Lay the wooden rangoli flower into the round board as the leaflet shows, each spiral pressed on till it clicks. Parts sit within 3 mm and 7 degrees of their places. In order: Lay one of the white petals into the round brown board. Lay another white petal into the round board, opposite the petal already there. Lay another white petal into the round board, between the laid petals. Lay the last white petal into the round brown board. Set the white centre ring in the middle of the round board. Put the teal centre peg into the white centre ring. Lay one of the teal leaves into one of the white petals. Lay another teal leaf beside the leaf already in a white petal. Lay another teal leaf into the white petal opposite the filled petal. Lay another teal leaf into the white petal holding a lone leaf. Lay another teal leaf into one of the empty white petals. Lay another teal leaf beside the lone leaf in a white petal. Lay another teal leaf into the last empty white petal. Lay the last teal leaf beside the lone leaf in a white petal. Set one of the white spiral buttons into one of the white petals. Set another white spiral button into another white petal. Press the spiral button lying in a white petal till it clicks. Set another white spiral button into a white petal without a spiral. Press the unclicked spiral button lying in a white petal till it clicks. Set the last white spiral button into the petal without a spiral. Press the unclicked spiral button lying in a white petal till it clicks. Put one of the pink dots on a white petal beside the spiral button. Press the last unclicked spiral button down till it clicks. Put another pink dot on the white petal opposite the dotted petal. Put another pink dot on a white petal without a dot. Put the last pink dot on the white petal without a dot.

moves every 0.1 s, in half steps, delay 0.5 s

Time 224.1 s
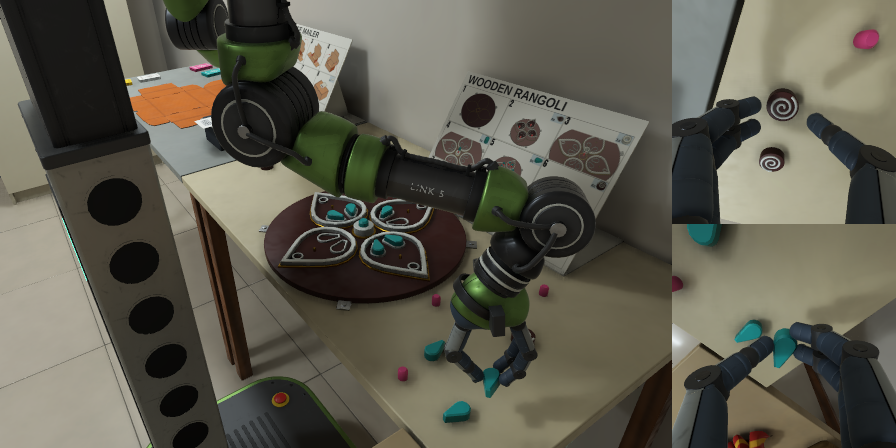C532 R546632368514599496599486497015t500482645i512514646m488516647e476552395 L461640582500600500582500443042t500530645i512471647m488471647e430547516

R478500646509540521500
R480500647505542512500
R477500648504542505500
R477500648503542502500
R475500647503542502500
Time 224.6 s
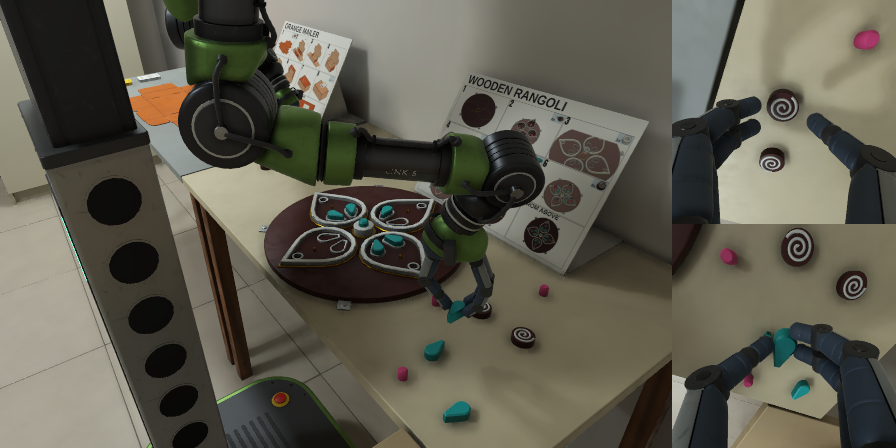C532 R542631397512599497593488466015t500482645i512514646m488515647e469552392 L461640582500600500582500443042t500530645i512471647m488471647e430547516

R475498647504542500500
R477498648504540500500
R477500648504538500500
R478504646504534500500
R477512636504530500500
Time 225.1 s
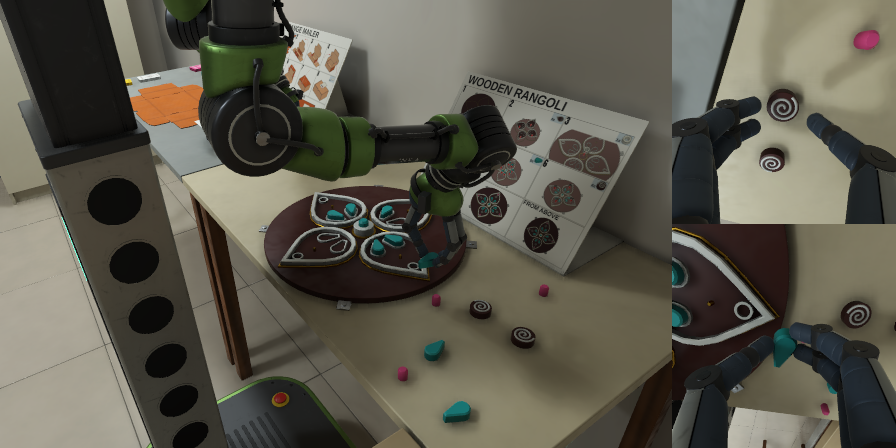C532 R538631430501600498579498439015t500482645i512514646m488515647e475552387 L461640582500600500582500443042t500530645i512471647m488471647e430547516

R482524607504524500500
R488534571504518500500
R494528536
hold
R499502502
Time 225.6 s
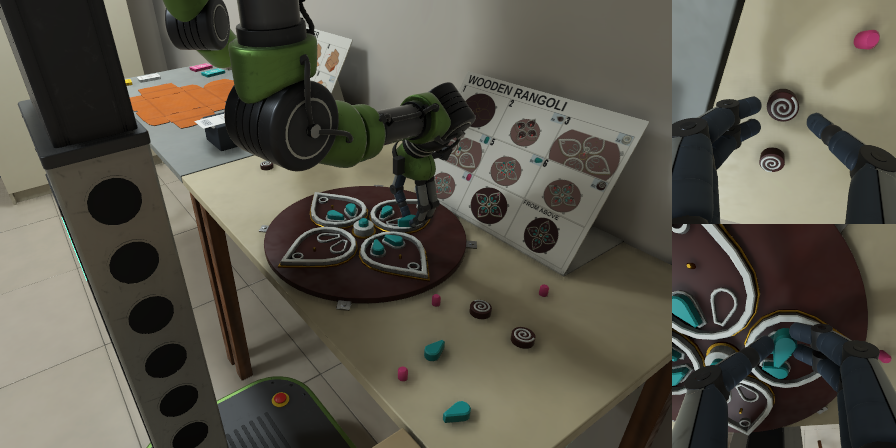C532 R533631463500600498557498418015t500482645i512514646m488515647e485553391 L461640582500600500582500443042t500530645i512471647m488471647e430547516

hold
hold
R501508498498496503500
R501516498496492507500
R501522498495490509500
